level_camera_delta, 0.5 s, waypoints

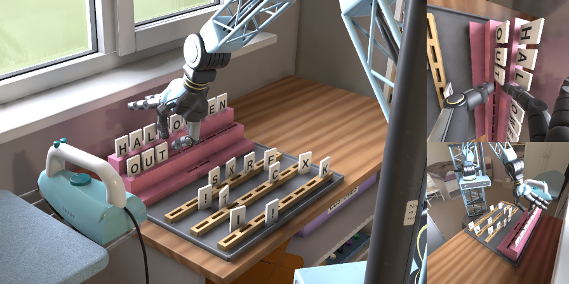R -92 688 1423, -31 91 27, -69 -41 59, 17, tips 0 -20 176, 30 127 155, 0 20 178, -30 127 155. Camera 823, 1 44 90, 100 -2 0

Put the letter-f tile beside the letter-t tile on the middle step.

R681511553489522491501t500500500i500501499m500501501r500501499
